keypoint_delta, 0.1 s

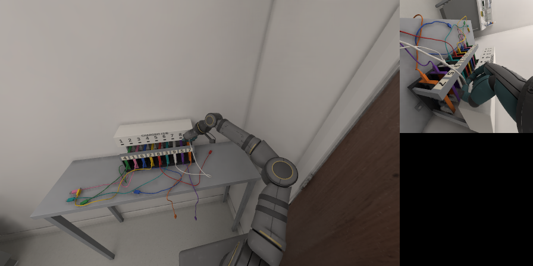R -58 470 573, -10 87 49, -98 0 -19, 0, tips 15 35 89, 16 48 90, 5 37 53. Base. Camera 1503, 0 59 81, 100 0 0

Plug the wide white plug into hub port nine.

R499503510506499502497499500t501511494i502490494m500500500 B500500500
